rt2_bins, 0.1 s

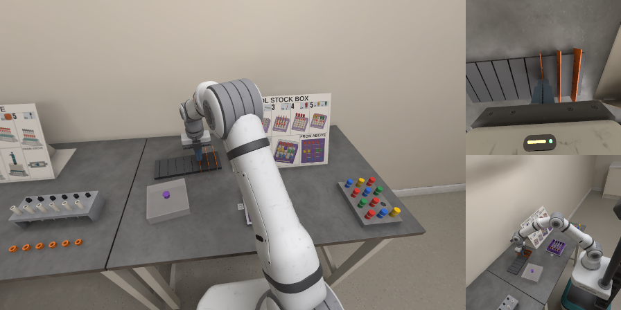R 644 207 842, -1 0 -100, 10 -99 0, 0. Base. Camera 6 140 1439, 73 -9 -68, -12 -99 0

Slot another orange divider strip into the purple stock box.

0 127 127 140 128 128 128 254 128 128 128
